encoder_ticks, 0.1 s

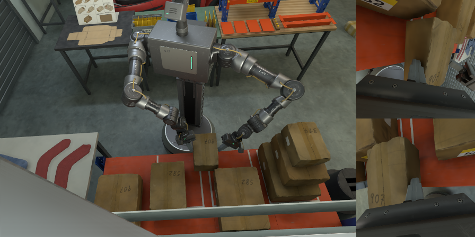R joints 85 -11 -116 84 -38 -21 -23, 492 177 122, 28 45 -85, 44 -85 -30, 0. L joints 71 75 -110 114 -19 -1 -48, 441 341 118, 36 -55 -75, 13 -77 63, 0. Torso joints 831. Base. Camera 1008 330 1318, -50 -21 -84, -31 95 -6
3013,1926,729,3009,1614,1804,1782,0,2855,2902,801,3350,1835,2039,1507,0,831,0,0,2048

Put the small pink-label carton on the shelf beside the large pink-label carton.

3010,1927,733,3014,1628,1804,1776,0,2852,2898,803,3354,1847,2043,1506,0,831,0,0,2048
